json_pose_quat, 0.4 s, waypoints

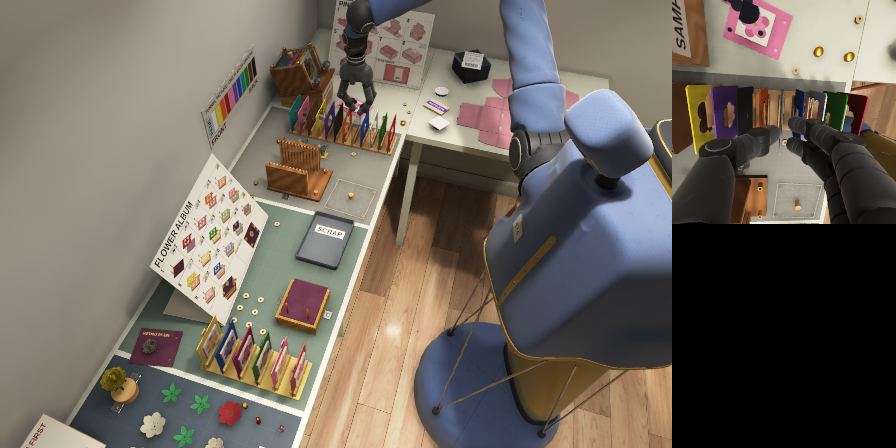R 506 -696 144, -6 2 -100, -94 33 6, 8, tips 0 -16 176, 15 14 178, -15 14 178. Base. Camera 626 655 1204, -2 -62 -78, -100 3 1
{"arm": {"position": [0.506, -0.696, 0.144], "rotation": [0.020, 0.578, -0.815, -0.025], "gripper": 0.008, "thumb": [0.000, -0.016, 0.176], "index": [0.015, 0.014, 0.178], "middle": [-0.015, 0.014, 0.178]}, "base": [0.000, 0.000, 0.000]}

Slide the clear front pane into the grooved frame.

{"arm": {"position": [0.507, -0.695, 0.113], "rotation": [0.028, 0.578, -0.815, -0.038], "thumb": [0.000, -0.016, 0.177], "index": [0.015, 0.014, 0.179], "middle": [-0.015, 0.014, 0.179]}}
